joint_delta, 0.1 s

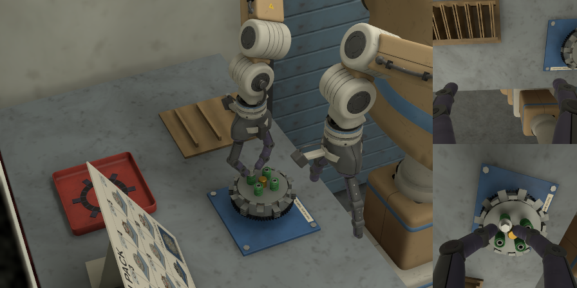R joints 120 -1 -129 97 -48 24 -5, 382 -93 127, -1 0 -100, -98 -21 1, 19, tips 0 -18 146, 0 18 147. L joints 131 21 -110 112 -71 32 -90, 346 172 249, 0 0 -100, 0 -100 0, 126, tips 0 75 146, 0 -74 147. Torso joints 501. Base. Camera 859 921 1128, -28 -71 -64, -92 39 -3

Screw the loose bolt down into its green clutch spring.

R507498490505516502217501i500501500 L501500500500500501500500 B500500500
